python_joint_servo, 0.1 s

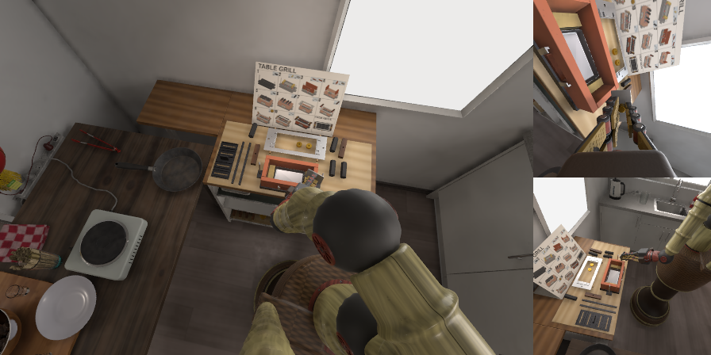R joints -51 -17 96 87 -110 53 75, 450 183 180, 83 -17 -53, 52 -10 85, 12. Torso joints 416. Base. Camera 27 214 1044, 38 15 -91, 36 -93 0
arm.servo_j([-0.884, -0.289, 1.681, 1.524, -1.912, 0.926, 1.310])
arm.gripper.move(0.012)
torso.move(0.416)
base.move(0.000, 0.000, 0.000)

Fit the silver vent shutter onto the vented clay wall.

arm.servo_j([-1.030, -0.074, 1.695, 1.482, -2.034, 1.198, 1.522])
arm.gripper.move(0.000)
